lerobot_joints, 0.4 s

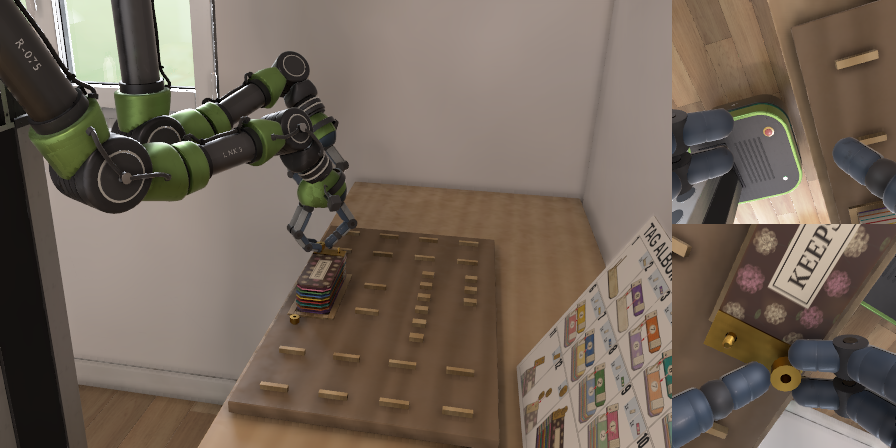R joints -62 21 73 -20 -60 -149, 380 269 80, -1 -2 -100, -82 -57 2, 10, tips 0 -16 129, 12 11 131, -12 11 131. L joints 59 -6 115 40 -99 110, 319 483 131, 0 0 -100, 93 -36 0, 53, tips 0 36 133, 12 -35 134, -12 -35 134. Torso joints 732. Base. Camera 638 -836 583, -19 91 -37, 98 21 1
{"right_j1.pos": -61.8, "right_j2.pos": 21.0, "right_j3.pos": 73.2, "right_j4.pos": -19.7, "right_j5.pos": -60.1, "right_j6.pos": -148.7, "right_grip.pos": 8, "right_thumb_x.pos": 0.0, "right_thumb_y.pos": -15.9, "right_thumb_z.pos": 129.4, "right_index_x.pos": 11.5, "right_index_y.pos": 11.0, "right_index_z.pos": 130.7, "right_middle_x.pos": -11.5, "right_middle_y.pos": 11.1, "right_middle_z.pos": 130.6, "left_j1.pos": 59.1, "left_j2.pos": -6.1, "left_j3.pos": 115.5, "left_j4.pos": 40.0, "left_j5.pos": -98.7, "left_j6.pos": 109.9, "left_grip.pos": 42, "left_thumb_x.pos": 0.0, "left_thumb_y.pos": 35.7, "left_thumb_z.pos": 133.2, "left_index_x.pos": 11.5, "left_index_y.pos": -34.9, "left_index_z.pos": 134.1, "left_middle_x.pos": -11.5, "left_middle_y.pos": -34.9, "left_middle_z.pos": 133.9, "t1.pos": 732.1, "forward.pos": 0.0, "left.pos": 0.0, "turn_left.pos": 0.0}

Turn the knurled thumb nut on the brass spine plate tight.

{"right_j1.pos": -64.5, "right_j2.pos": 25.4, "right_j3.pos": 66.4, "right_j4.pos": -35.8, "right_j5.pos": -73.7, "right_j6.pos": -114.2, "right_grip.pos": 3, "right_thumb_x.pos": 0.0, "right_thumb_y.pos": -12.0, "right_thumb_z.pos": 127.5, "right_index_x.pos": 11.5, "right_index_y.pos": 7.3, "right_index_z.pos": 130.2, "right_middle_x.pos": -11.5, "right_middle_y.pos": 7.5, "right_middle_z.pos": 129.3, "left_j1.pos": 59.1, "left_j2.pos": -6.0, "left_j3.pos": 115.4, "left_j4.pos": 40.0, "left_j5.pos": -98.7, "left_j6.pos": 109.8, "left_grip.pos": 42, "left_thumb_x.pos": 0.0, "left_thumb_y.pos": 35.7, "left_thumb_z.pos": 133.2, "left_index_x.pos": 11.5, "left_index_y.pos": -35.0, "left_index_z.pos": 134.0, "left_middle_x.pos": -11.5, "left_middle_y.pos": -35.0, "left_middle_z.pos": 133.8, "t1.pos": 732.1, "forward.pos": 0.0, "left.pos": 0.0, "turn_left.pos": 0.0}
